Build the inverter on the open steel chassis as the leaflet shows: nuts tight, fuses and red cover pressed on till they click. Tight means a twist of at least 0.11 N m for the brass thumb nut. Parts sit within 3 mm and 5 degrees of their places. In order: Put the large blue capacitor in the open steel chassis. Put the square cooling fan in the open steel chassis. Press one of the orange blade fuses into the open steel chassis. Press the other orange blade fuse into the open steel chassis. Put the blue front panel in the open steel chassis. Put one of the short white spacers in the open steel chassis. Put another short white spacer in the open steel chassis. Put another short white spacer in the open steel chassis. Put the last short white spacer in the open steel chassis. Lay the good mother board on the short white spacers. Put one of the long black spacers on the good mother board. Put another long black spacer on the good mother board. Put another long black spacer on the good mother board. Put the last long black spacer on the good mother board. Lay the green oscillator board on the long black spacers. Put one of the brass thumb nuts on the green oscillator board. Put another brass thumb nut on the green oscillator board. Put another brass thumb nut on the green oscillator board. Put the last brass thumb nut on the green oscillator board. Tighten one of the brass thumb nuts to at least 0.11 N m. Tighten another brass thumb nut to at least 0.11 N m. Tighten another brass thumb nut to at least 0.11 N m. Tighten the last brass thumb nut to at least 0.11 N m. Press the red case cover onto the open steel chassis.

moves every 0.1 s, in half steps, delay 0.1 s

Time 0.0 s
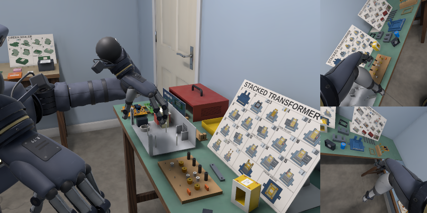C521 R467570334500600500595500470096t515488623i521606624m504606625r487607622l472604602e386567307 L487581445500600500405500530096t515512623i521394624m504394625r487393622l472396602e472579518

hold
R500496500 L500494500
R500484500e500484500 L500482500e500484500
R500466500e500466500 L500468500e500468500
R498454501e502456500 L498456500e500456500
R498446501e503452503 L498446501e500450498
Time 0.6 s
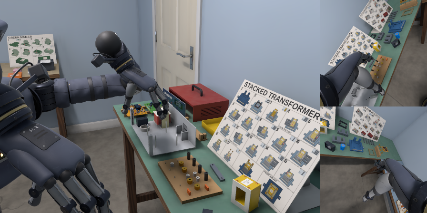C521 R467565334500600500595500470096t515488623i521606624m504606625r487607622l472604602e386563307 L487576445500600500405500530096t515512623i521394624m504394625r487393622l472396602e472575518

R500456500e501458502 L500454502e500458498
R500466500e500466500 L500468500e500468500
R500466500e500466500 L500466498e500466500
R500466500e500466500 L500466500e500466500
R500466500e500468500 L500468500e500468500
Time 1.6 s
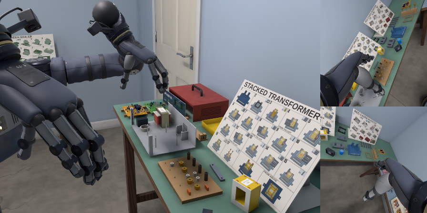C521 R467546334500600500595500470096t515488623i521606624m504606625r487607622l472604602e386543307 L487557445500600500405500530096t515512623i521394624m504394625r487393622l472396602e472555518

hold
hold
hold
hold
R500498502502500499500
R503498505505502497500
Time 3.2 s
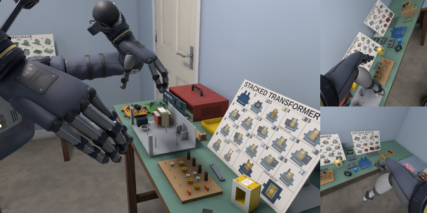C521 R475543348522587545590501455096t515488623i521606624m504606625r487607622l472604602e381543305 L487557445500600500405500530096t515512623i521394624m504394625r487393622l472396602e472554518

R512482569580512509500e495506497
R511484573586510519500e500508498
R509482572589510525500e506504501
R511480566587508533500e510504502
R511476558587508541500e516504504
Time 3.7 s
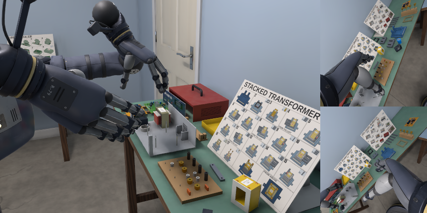C521 R479536369524535591581544462096t515488623i521606624m504606625r487607622l472604602e380544305 L487557445500600500405500530096t515512623i521394624m504394625r487393622l472396602e472555518

R515478549587508548500e518504504
R521478540588510552500e518506504
R530480530589510558500e519508505
R537484517590512563500e523502508
R546490505589514567500e521504507
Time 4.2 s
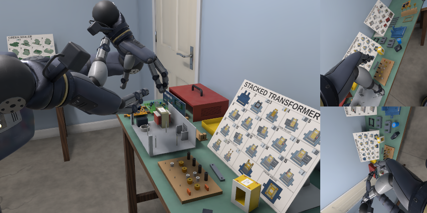C521 R485527381534467588547587515096t515488623i521606624m504606625r487607622l472604602e385545306 L487557445500600500405500530096t515512623i521394624m504394625r487393622l472396602e472554518

R555496493586516568500e523506508
R568502483586518568500e530504511
R578510474586522568500e536502515
R588520466585526568500e539502518
R597526457582530563500e544504521
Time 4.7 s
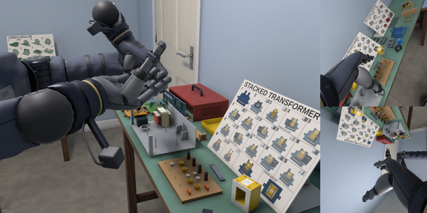C521 R504526376576447536504560580096t515488623i521606624m504606625r487607622l472604602e393546309 L487557445500600500405500530096t515512623i521394624m504394625r487393622l472396602e472555518

R600534452578534560500e548506524
R600544450572538559500e554500532
R596554453569540556500e553500535
R586562459563542554500e556500540
R573570468559542555500e555500544
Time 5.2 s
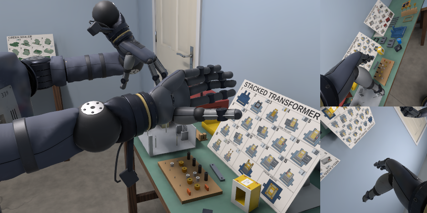C521 R532539361598494480519495598096t515488623i521606624m504606625r487607622l472604602e407546317 L487557445500600500405500530096t515512623i521394624m504394625r487393622l472396602e472555518

R558578483555540554500e556502548
R544580496553538554500e555502552
R531582509550536555500e552504556
R517582523550534555500e548504557
R505574532549534553500e546502558
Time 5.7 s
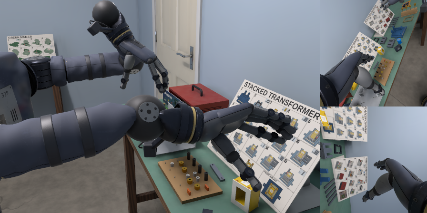C521 R546563356572558461563470571096t515488623i521606624m504606625r487607622l472604602e422546330 L487557445500600500405500530096t515512623i521394624m504394625r487393622l472396602e472555518

R495562538546534548500e538502554
R489552538543534543500
R485542536538536538500
R484534531533536533500
R486524525528532527500
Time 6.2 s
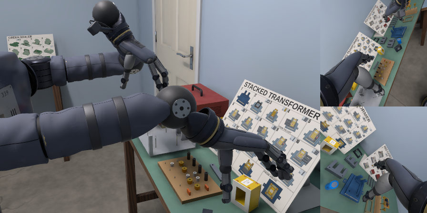C521 R543582366526594480593481533096t515488623i521606624m504606625r487607622l472604602e432548345 L487557445500600500405500530096t515512623i521394624m504394625r487393622l472396602e472554518

R489518520522528522500
R490512516517524516500
R491510512513522513500
R494508507510516511500
R497506505507510506500
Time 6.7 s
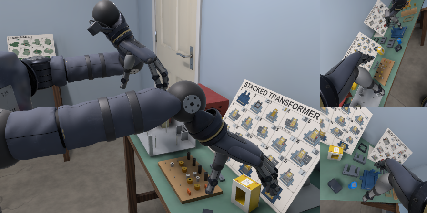C521 R539587372504600496600497504096t515488623i521606624m504606625r487607622l472604602e436548352 L487557445500600500405500530096t515512623i521394624m504394625r487393622l472396602e472555518

R497502503503506503500
R498500501501504502500
hold
hold
hold
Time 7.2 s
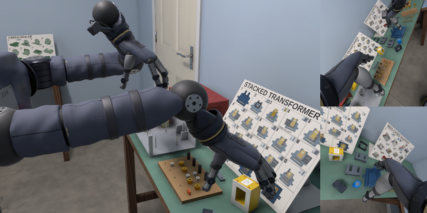C521 R538588374500600500600500498096t515488623i521606624m504606625r487607622l472604602e437548354 L487557445500600500405500530096t515512623i521394624m504394625r487393622l472396602e472554518

hold
Ri501500500m501500500r500484501l500495502
Ri502500500r500456492l502471507
Ri502500500m502500500r502439465l506443491
Rr503454448l507443463
Rl504469455
Rl501493469
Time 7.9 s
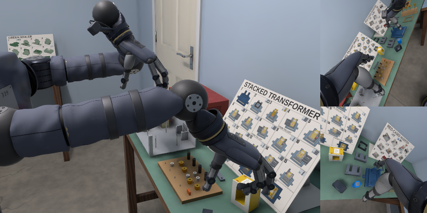C521 R538588374500600500600500499096t515488623i523606624m506606625r489543588l478545592e437548354 L487557445500600500405500530096t515512623i521394624m504394625r487393622l472396602e472555518

Rl500500490
R500502500t500502501i500496501m500497500r500501496l501500495
R498516500t500511501i500486501m500489500r500501496
R498536500t500511501i501486501m500488500l500501498
R500564498t500513500i501489500m500488500
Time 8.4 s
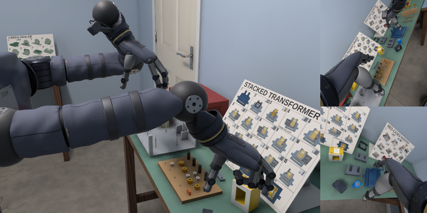C521 R538589374500600500600500499094t515492624i523599626m506602625r490540567l479539560e437549354 L487557445500600500405500530096t515512623i521394624m504394625r487393622l472396602e472555518

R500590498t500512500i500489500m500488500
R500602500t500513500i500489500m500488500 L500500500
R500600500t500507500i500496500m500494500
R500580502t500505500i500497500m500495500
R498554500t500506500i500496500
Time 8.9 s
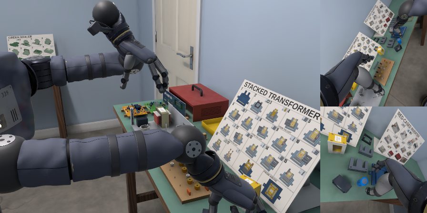C521 R538613373500600500600500499056t515511624i524581626m506583625r490540566l479539560e437561353 L487557445500600500405500530096t515512623i521394624m504394625r487393622l472396602e472555518

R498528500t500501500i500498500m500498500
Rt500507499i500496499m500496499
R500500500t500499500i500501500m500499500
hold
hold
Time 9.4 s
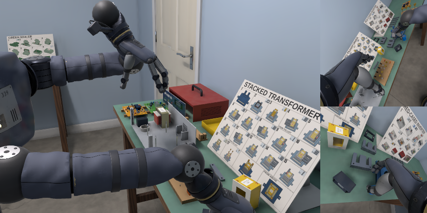C521 R538621373500600500600500499048t515516624i524578625m506579625r490540566l479539560e436565353 L487557445500600500405500530096t515512623i521394624m504394625r487393622l472396602e472554518

hold
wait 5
R499500498500506500500
R498500493500512500500
R497500487500522500500
R495500485500532500500
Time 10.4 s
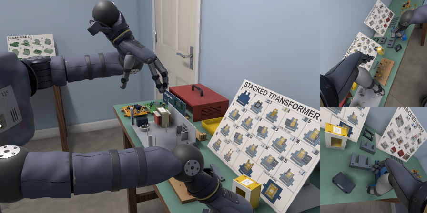C521 R538621373500600500600500494051t515514624i524579626m506580625r490540566l479539560e436565353 L487557445500600500405500530096t515512623i521394624m504394625r487393622l472396602e472555518

R492498482500542500500e502484500
R493498478500548500500e502484507
R493498478500550500500e508488516
R491500477500552500500
R492500475498552500500
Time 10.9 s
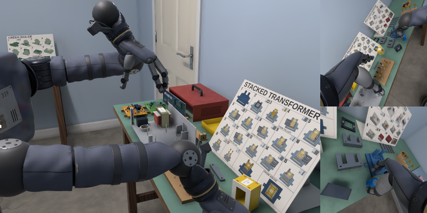C521 R536621367500600501590500456051t515514624i524579626m506580625r490540566l479539560e437562354 L487557445500600500405500530096t515512623i521394624m504394625r487393622l472396602e472555518

R493500478498548500500
R494500480500542500500
R494500484500536500500
R495500488500526502500
R498500493500516502500
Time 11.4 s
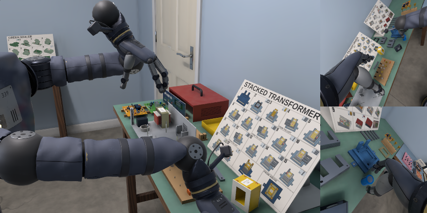C521 R534621362501600500563500422051t515514624i524579626m506580625r490540566l479539560e440562362 L487557445500600500405500530096t515512623i521394624m504394625r487393622l472396602e472555518

R499500498
hold
hold
hold
hold
R501516502t500505500i500495500m500495500
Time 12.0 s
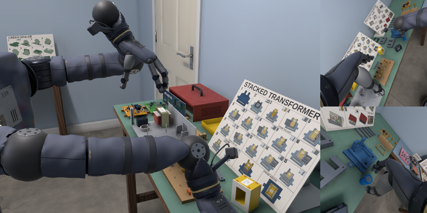C521 R534621360500600500557500418051t515514624i524579626m506580625r490540566l479539560e440563364 L487557445500600500405500530096t515512623i521394624m504394625r487393622l472396602e472555518

R501532502500502500500
R502536500t500505500i500494500m500495500
R500530498t500504500i500494500m500495500
R500518500t500504500i500494500m500495500
Rt500504500i500494500m500495500
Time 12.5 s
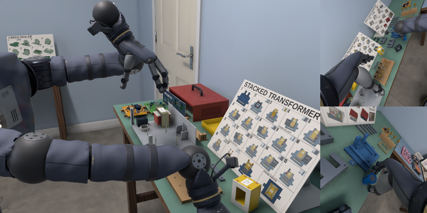C521 R534628361500600500556500417038t515519624i524572626m506573625r490540566l479539560e441567368 L487557445500600500405500530096t515512623i521394624m504394625r487393622l472396602e472555518

Rt500504500i500494500m500495500
Rt500504500i500493500m500495500
R498500500t500499500i500499499m500495500
Rt500505499i499496499m500498499
Rt501514497i499493498m500496498r500500498l500500498
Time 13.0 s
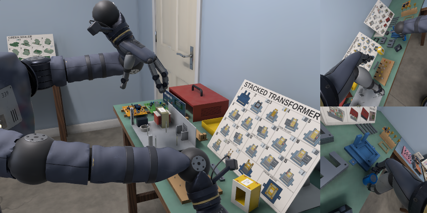C521 R534628361500600500556500417030t515521625i524566626m506567626r490540566l479539560e441567368 L487557445500600500405500530096t515512623i521394624m504394625r487393622l472396602e472555518

Rt502522495i499489498m500493497r500500497l501500497
Rt501517496i499491498m500494498r500500497
Ri498490497r500500497l501501497
R500496500m500493497r500500497
R500476500r500500497l500500498
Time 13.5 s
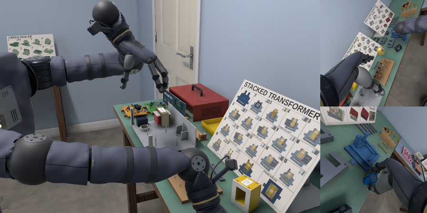C521 R534628361500600500556500417027t515524624i524566626m506566625r490540563l479540556e441567368 L487557445500600500405500530096t515512623i521394624m504394625r487393622l472396602e472555518

R499452504500496498500t502517496r500500497l500500498
R489428522500484498500
R476420541500472500500m500494498r500501497l500501498
R465440561500458502500t502519495i499490497m500493498l500501498
R456468580500446502500t503522494i498489497m500492497
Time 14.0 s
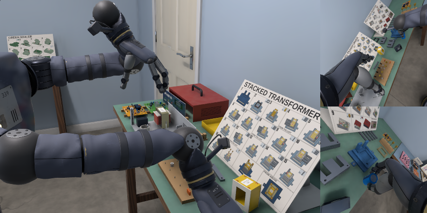C521 R532614365501600500565499424027t515523624i524565626m506566625r490540559l479540553e438559357 L487557445500600500405500530096t515512623i521394624m504394625r487393622l472396602e472555518

R452484587500440500500t503523494i498488497m499491497r499501499l500501499
R452486587502438500500i498488496
R452484587501438502500i498487496r499501499
R454482588501440502500m500490496r500501499
R454484588502440500500e495492488
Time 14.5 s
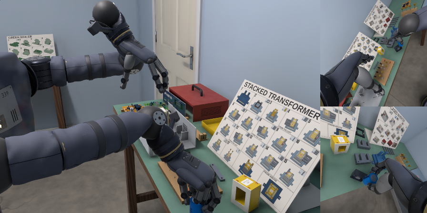C521 R519608388501600499595499470027t515524624i524566626m505566625r490542557l478542551e433556344 L487557445500600500405500530096t515512623i521394624m504394625r487393622l472396602e472555518

R454484588500440500500e496492493
R452484587500438500500e500496500
R452486587502438500500e503500505
R455484586502440500500
R454484588502440500500
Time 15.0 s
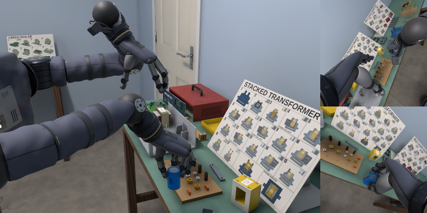C521 R507604412501600499596499527027t515524624i524565626m506566625r490542556l478542551e432555343 L487557445500600500405500530096t515512623i521394624m504394625r487393622l472396602e472555518

R452484587502440500500
R453484583500442500500
R459486577500448500500
R466486566501454502500
R474490547500466502500
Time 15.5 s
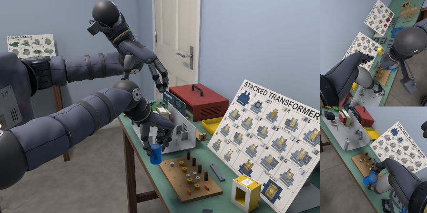C521 R495599436501600500568499573027t515524624i524565626m506566625r490542556l478542551e436556350 L487557445500600500405500530096t515512623i521394624m504394625r487393622l472396602e472555518

R483494529500478500500
R491498512e502496507
hold
hold
R500500500
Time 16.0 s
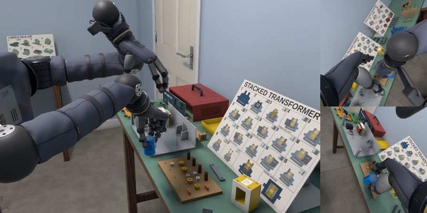C521 R491598443500600500554500584027t515524624i524565626m506566625r490542556l478542551e437556354 L487557445500600500405500530096t515512623i521394624m504394625r487393622l472396602e472554518

hold
B500500496
B500500489
B500500480
B500500472
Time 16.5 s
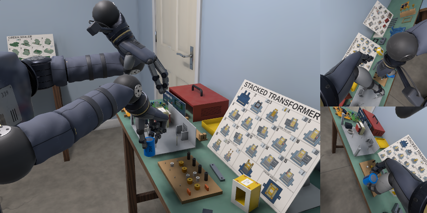C521 R491598441500600500555500583027t515524624i524565626m506566625r490542556l478542551e436556353 L487557443500600500405500532096t515512623i521394624m504394625r487393622l472396602e473555517

B500500465
L499500498 B500500458
R499500498 L499500498 B500500452
B500500446
B500500440
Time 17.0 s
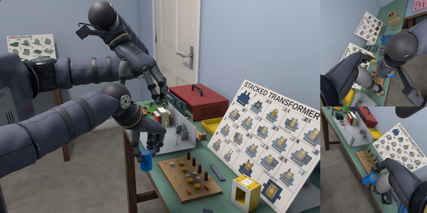C521 R489598420500600500568500574027t515524624i524565626m506566625r490542556l478542551e423556343 L485557423500600500411500546096t515512623i521394624m504394625r487393622l472396602e482555500

B500500434
R499498498 L499498498 B500500430
B500500427
B500500424
B500500421
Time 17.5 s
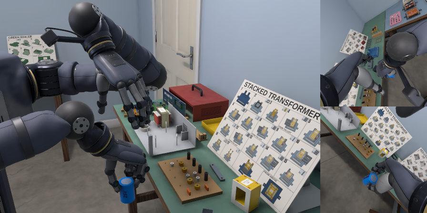C521 R478598387500600500585500553027t515524624i524565626m506566625r490542556l478542551e395556331 L476557391500600500427500568096t515512623i521394624m504394625r487393622l472396602e493554467

B500500419
B500500418
B500500418
B500500419
B500500420
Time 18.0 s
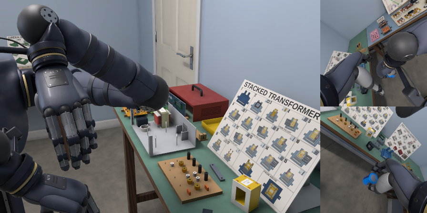C521 R455598353500600500597500525027t515524624i524565626m506566625r490542556l478542551e359556325 L454557357500600500451500587096t515512623i521394624m504394625r487393622l472396602e494554425

B500500422
B500500426
Rm500491497r500501500 B500500430
B500500434
B500500439
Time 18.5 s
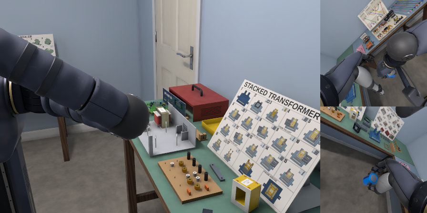C521 R426598330500600500600500496027t515524624i524565626m506566625r490543556l478542551e325556331 L426557334500600500478500598096t515512623i521394624m504394625r487393622l472396602e483554387

B500500445
B500500451
L501500502 B500500457
R502500500 B500500464
R504500501 B500500472
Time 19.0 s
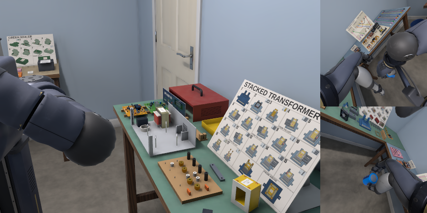C521 R403598320500600500597500477027t515524624i524565626m506566625r490543556l478542551e303556340 L404557324500600500497500600096t515512623i521394624m504394625r487393622l472396602e469554363

L502500500 B500500480
L504500501 B500500488
R501498502 B499500495
B492500499
B480500501
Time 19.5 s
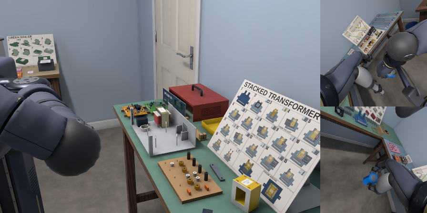C521 R396598318500600500596500471027t515524624i524565626m506566625r490543556l478542551e296556345 L397557322500600500503500600096t515512623i521394624m504394625r487393622l472396602e463555356

B466500501
B454500501
B445500501
B441500502
B442500502
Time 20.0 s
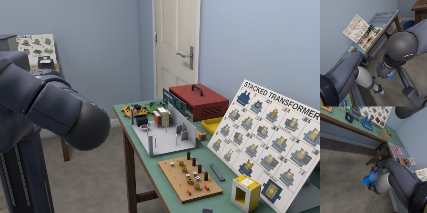C521 R397598342500600500596500472027t515524624i524565626m506566625r490543556l478542551e297556365 L398557346500600500502500600096t515512623i521394624m504394625r487393622l472396602e464555377

B447500501
B455500501
B467500501
B480500500
B493500501
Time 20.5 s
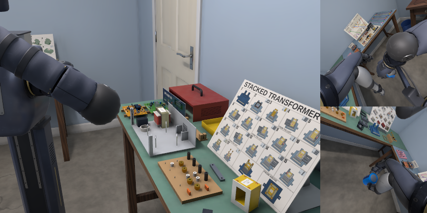C521 R398597367500600499596500472027t515524624i524565626m506566625r490543556l478542551e298556391 L399556371500600499502501600096t515512623i521394624m504394625r487393622l472396602e465555404

R500504492 B500500505
B501500511
B500500517
B500500524
R503498505 L503498505 B500500531
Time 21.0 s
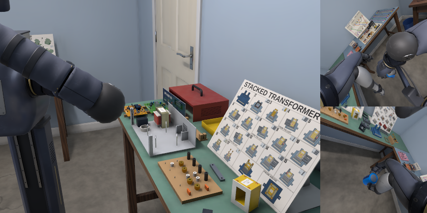C521 R403598368500600500597500476027t515524624i524565626m506566625r490543556l478542551e301556391 L404557372500600500498500600096t515512623i521394624m504394625r487393622l472396602e467555409

R502500500500498500500 B500500536
B500500542
B500500547
R501498502 L501498504 B500500552
B500500557
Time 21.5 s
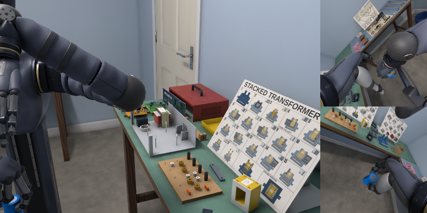C521 R422598376500600500600500492027t515524624i524565626m506566625r490543556l478542551e317557383 L422557381500600500482500598096t515512623i521394624m504394625r487393622l472396602e479555425

R501500502 B500500562
B500500566
B500500570
B500500573
B500500576
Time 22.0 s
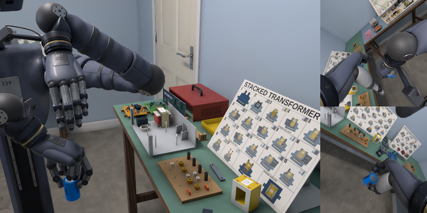C521 R449598395500600500598500517027t515524624i524565626m506566625r490543556l478542551e344557376 L448557400500600500458500591096t515512623i521394624m504394625r487393622l472396602e491555456

B500500579
B500500581
B500500582
L500500502 B500500583
B500500584
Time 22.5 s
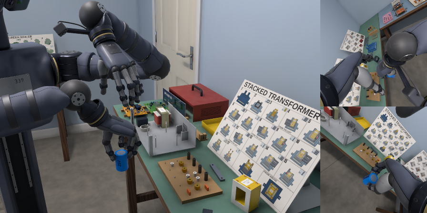C521 R474598427500600500588500547027t515524624i524565626m506566625r490543556l478542551e380557376 L472557430500600500433500574096t515512623i521394624m504394625r487393622l472396602e496555497

B500500584
B500500583
B500500582
B500500581
B500500579
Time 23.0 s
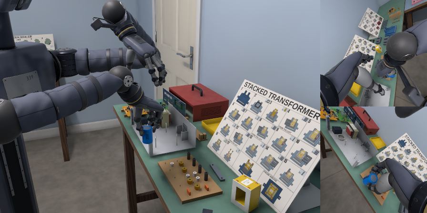C521 R489598466500600500569500572027t515524624i524565626m506566625r490543556l478542551e416557388 L486557469500600500413500549096t515512623i521394624m504394625r487393622l472396602e488555539

B500500577
B500500574
B500500570
B500500566
L499498498 B500500562
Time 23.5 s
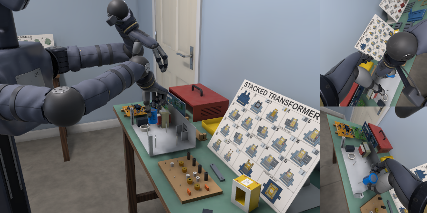C521 R491598503500600500546500589027t515524624i524565626m506566625r490543556l478542551e443557408 L487557505500600500403500522096t515512623i521394624m504394625r487393622l472396602e469555573

B500500557
B500500553
B500500548
B500500542
B500500536
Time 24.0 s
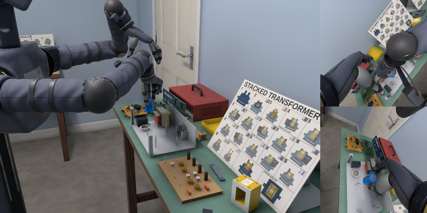C521 R486598529500600500527500596027t515524624i524565626m506566625r490543556l478542551e459557427 L482557530500600500400500502096t515512623i521394624m504394625r487393622l472396602e449555594

L500500498 B500500530
R501498496 B500500524
L500500498 B500500518
L501500496 B500500511
R500500498 B500500505
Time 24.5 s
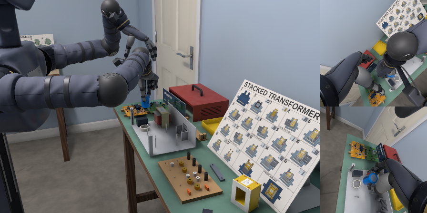C521 R482598541500600500517500598027t515524624i524565626m506566625r490543556l478542551e466557438 L478557542500600500400500492096t515512623i521394624m504394625r487393622l472396602e437555603

hold
hold
hold
hold
L498492510502500500500e489482510
L498488526506500501500e476470523
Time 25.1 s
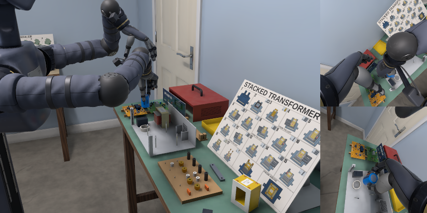C521 R482598541500600500517500599027t515524624i524565626m506566625r490543556l478542551e466557439 L478557542500600500400500492096t515512623i521394624m504394625r487393622l472396602e436555604

L493510554512500501500e450472546
L491538580516500500500e420480569
L491554597518500500500e407488570
L490560602520500503500e414508558
L490564601520500503500e421524547
